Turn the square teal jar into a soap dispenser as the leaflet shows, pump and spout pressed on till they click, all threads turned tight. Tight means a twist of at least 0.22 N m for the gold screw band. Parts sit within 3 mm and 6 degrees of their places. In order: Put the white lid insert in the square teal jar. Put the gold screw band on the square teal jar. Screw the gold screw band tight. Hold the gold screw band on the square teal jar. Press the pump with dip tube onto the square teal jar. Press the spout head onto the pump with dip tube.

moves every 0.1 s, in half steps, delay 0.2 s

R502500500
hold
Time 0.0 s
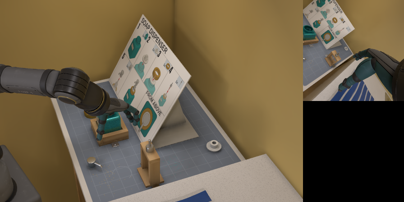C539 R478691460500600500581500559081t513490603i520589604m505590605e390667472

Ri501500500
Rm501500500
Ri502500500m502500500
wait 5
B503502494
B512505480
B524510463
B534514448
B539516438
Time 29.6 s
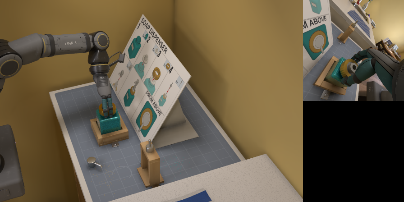C539 R462740539500600500515500401061t513503605i520576605m505575605e396677517

R502500500500452500500
R502498498502416500500
R500498498502386500500
R500498500500366500500
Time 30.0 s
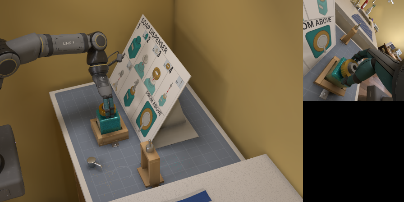C539 R463740539500600500533501406062t513502605i520577605m505576605e392674515

R498500500500356500500
R498500500500356500500
R498500500500360500500
R500498500502370498500
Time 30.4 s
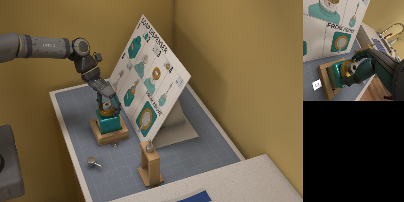C539 R463740540498600501587502451062t513502605i520577605m506576605e377668509

R502496500502382496500
R504496498502392496500
R504496496502398496500
R506496497502400496500
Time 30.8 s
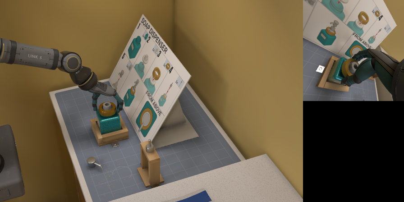C539 R462741540497600500599503515062t513502605i520577605m506576605e369666506

R506496501504398496500
R506496501504388496500
R504496502504372498500
R504496502504358498500e599528467
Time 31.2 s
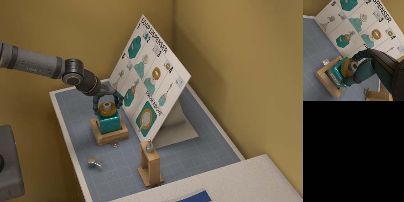C539 R462741539498600499578502563062t513502605i520577605m506576605e373666504

R502496502504350498500i500499500m500499500
R502498500504348500500t499505500i500495500m500495500
R500498498504348500500t499509500
R500500496504360502500t500501500i500495500m500495500
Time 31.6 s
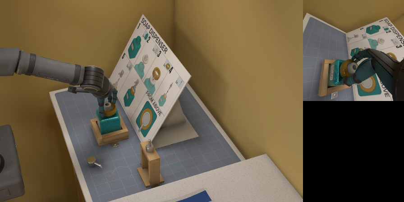C539 R462740540500600499514501599060t513503605i520575605m506575605e388671500

R500500496502380502500t500497500i500495500m500495500
R500502496500416502500t500503500i499498500m500498500
R500502496500454502500t500512499i499496500m500496499
R500502496500498500500t500520498i499493499m500493498
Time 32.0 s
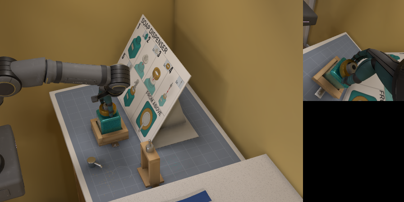C539 R463740540500600501450499587054t513503605i520570605m505570605e404681499

R500500498500534500500t500519498i500491499m500491498
R500500500498572500500t500520498i499489499m500489498
R500500500498604500500i499489499
R500500500500628500500m499489498
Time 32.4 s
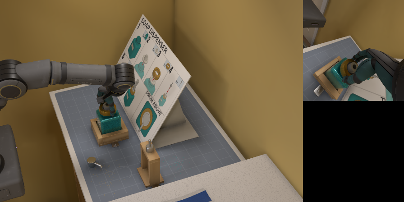C539 R463740540500600501457499590050t513507604i520569605m506570605e402680498

R500500500500642500500
R502500498500646500500
R502500498500648500500
R502500496500640500500
